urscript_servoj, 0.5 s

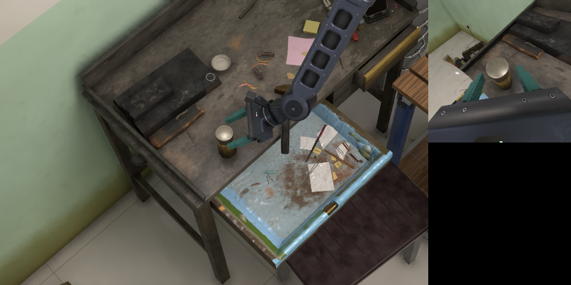R joints -56 44 18 105 46 -33 139, 499 725 103, 52 63 -58, 77 -64 0, 70. Camera -270 1259 1811, 40 -25 -88, -67 -73 -10
servoj([-0.9785, 0.7717, 0.3198, 1.8246, 0.7945, -0.5712, 2.4338])
rq_move(94)

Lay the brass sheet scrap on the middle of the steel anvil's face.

servoj([-1.0451, 0.6380, 0.2037, 2.0174, 0.8680, -0.5789, 2.1971])
rq_move(117)
